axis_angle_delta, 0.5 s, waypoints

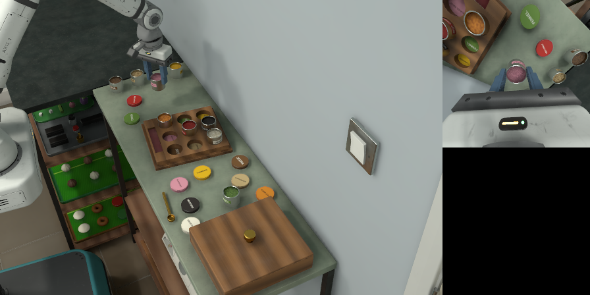R 575 188 111, 1 0 -100, -68 73 0, 43. Base. Camera 319 -1281 1186, 22 70 -68, 94 -33 -4

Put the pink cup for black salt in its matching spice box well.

position: -2.0 -18.7 -1.1; rotation: -0.97 0.15 -0.17 0.2; gripper: 3.2
